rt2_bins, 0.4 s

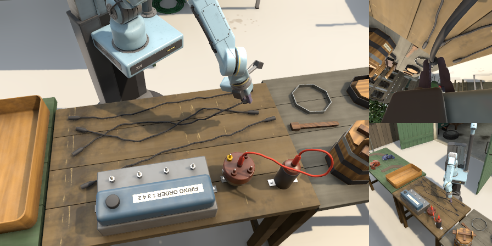R 672 85 143, 27 31 -91, -91 -24 -35, 14. Base. Camera 1018 -512 923, -44 38 -82, 66 76 0

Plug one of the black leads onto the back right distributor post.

0 143 91 145 86 109 166 254 128 128 128
